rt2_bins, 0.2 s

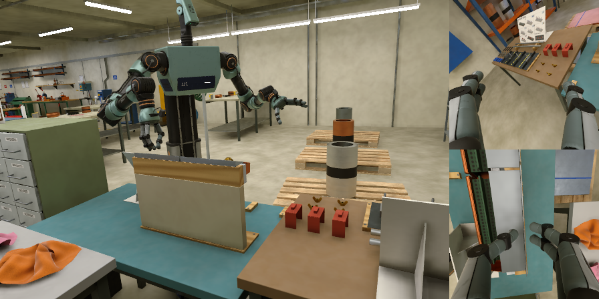R 472 -398 374, 20 0 -98, 45 -89 9, 18, tips 0 -18 146, 12 17 146, -12 17 146. L 536 287 426, 91 -14 -39, -34 -78 -52, 126, tips 0 75 145, 12 -74 147, -12 -74 147. Base. Camera 1584 -796 614, -82 53 -23, 55 83 -6

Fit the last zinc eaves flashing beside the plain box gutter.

0 141 140 135 130 103 133 219 128 128 128 128 128 128 128 128 128 128 128 128 128 128 128 0 128 128 128 128 128 128 128 128 128 128 128 128
